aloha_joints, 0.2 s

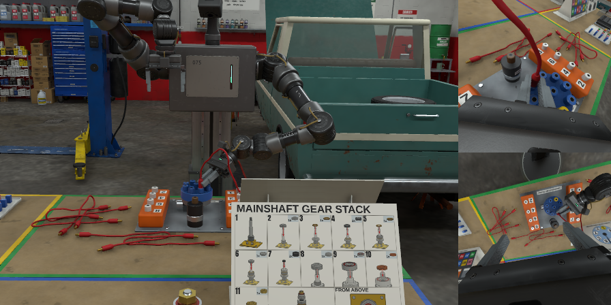R joints 134 30 -93 135 -74 40 -159, 348 -171 468, 0 0 -100, 0 100 0, 110. L joints 57 27 -113 119 16 -44 -122, 423 -34 133, 48 -71 -52, -83 -56 0, 15. Torso joints 921. Base. Camera 2073 -22 697, -96 5 -26, 4 100 2
[1.003, 0.474, -1.973, 2.072, 0.282, -0.776, -2.123, 0.14, 2.343, 0.519, -1.621, 2.365, -1.283, 0.700, -2.778, 1.00, 0.921, 0.000, 0.000, 0.000]

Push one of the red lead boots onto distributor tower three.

[0.988, 0.473, -1.973, 2.055, 0.302, -0.759, -2.143, 0.00, 2.341, 0.522, -1.624, 2.363, -1.285, 0.697, -2.783, 1.00, 0.921, 0.000, 0.000, 0.000]
